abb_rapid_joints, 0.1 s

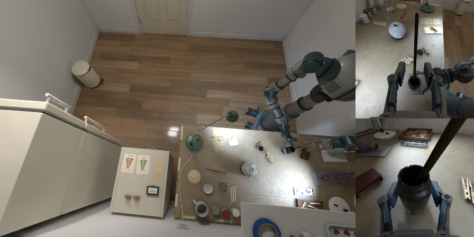R joints 8 15 -65 81 -61 -15 -101, 369 104 806, 65 66 -37, 71 -70 1, 65. L joints 19 62 -58 133 -150 31 19, 362 106 1009, 48 -67 -57, -81 -58 0, 40. Torso joints 523. Base. Camera 1005 -578 2181, -27 -19 -95, -53 85 -2
T_ROB_R: MoveAbsJ [7.7,14.6,-65.1,81.2,-60.8,-14.9,-100.6], vmax, fine, tool0;
T_ROB_R: g_MoveTo 65.0;
T_ROB_L: MoveAbsJ [19.3,61.8,-58.1,133.1,-149.6,30.9,18.9], vmax, fine, tool0;
T_ROB_L: g_MoveTo 39.8;
Set_torso [522.9];
Set_base [0.0,0.0,0.0];

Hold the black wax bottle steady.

T_ROB_R: MoveAbsJ [7.7,14.6,-65.0,81.0,-60.9,-14.7,-100.5], vmax, fine, tool0;
T_ROB_R: g_MoveTo 95.3;
T_ROB_L: MoveAbsJ [15.6,69.0,-56.1,136.3,-149.7,26.3,20.0], vmax, fine, tool0;
Set_base [-0.1,0.1,0.0];
